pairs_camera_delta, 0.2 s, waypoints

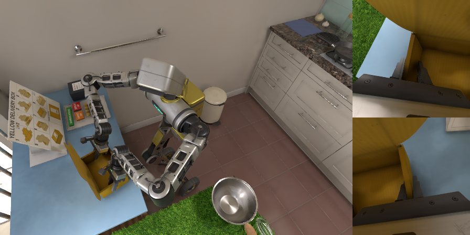R -450 216 1109, -42 75 50, -61 -65 45, 9. L -318 339 993, -31 86 39, -61 -50 61, 32. Base. Camera 1057, 3 -60 -80

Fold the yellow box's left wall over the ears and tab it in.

R: position x=+0 y=+2 z=+1 rotation rx=-0.2 ry=-0.4 rz=+0.0 grip=-2 | L: position x=+4 y=+6 z=-2 rotation rx=-0.1 ry=+0.4 rz=-0.5 grip=-10 | base forward=+0 left=+0 turn_left=+0.0
